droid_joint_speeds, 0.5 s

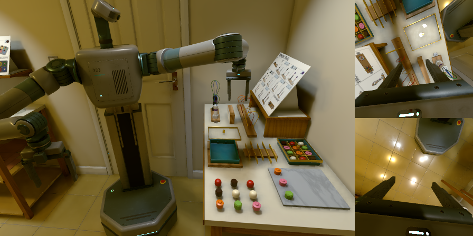R joints 61 50 -68 128 -106 100 -107, 465 -237 78, 0 0 -100, 0 100 0, 128. L joints 106 31 89 122 -95 -76 -2, 136 686 192, 0 5 -100, -50 -86 -4, 82. Torso joints 730. Base. Camera 1152 160 635, -88 14 -45, 18 98 -6

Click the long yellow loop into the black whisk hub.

[0.00, 0.00, 0.00, 0.00, 0.00, 0.00, 0.00, 0.00, -0.14, -0.04, 0.26, -0.30, 0.17, 0.09, 0.67, 0.36, 0.000, 0.000, 0.000, 0.000]
